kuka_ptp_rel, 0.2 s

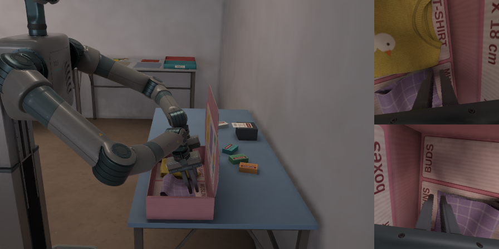R joints 58 27 -82 96 49 -71 -22, 642 -60 44, 29 18 -94, -96 -1 -29, 15. L joints 62 27 -87 96 50 -68 -17, 640 62 43, 29 -17 -94, 96 1 30, 15. Torso joints 816. Base. Camera 628 -1233 752, -2 94 -34, 100 3 3

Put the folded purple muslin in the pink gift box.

R: PTP_REL {A1 1.07, A2 0.11, A3 0.38, A4 0.44, A5 2.20, A6 -1.19, A7 -0.99}
L: PTP_REL {A1 0.93, A2 0.09, A3 0.60, A4 0.55, A5 2.19, A6 -1.39, A7 -0.27}
